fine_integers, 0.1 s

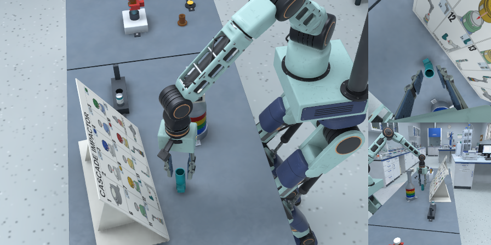R 470 276 868, 0 -1 -100, 95 -31 0, 44. Base. Camera 552 1170 2068, -7 -66 -74, -99 15 -3
47045,27594,86800,25352,18391,-75,4442,0,0,0

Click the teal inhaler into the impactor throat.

47037,27580,83839,25275,18493,-73,4442,-15,19,0
